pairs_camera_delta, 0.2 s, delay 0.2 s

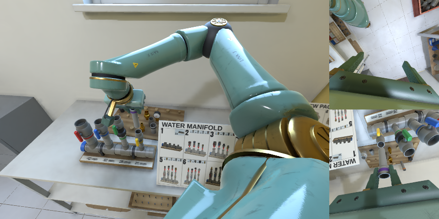R -114 3 486, 6 37 93, -100 -5 8, 27. L -522 334 -224, 0 77 64, -70 46 -55, 110. Base. Head -46 40. Camera 641, 0 -77 -64

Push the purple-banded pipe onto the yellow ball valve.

R: position x=+0 y=+8 z=+7 rotation rx=-0.5 ry=+0.0 rz=+0.0 grip=-10 | L: position x=+0 y=+0 z=+0 | base forward=+0 left=+0 turn_left=+0.0
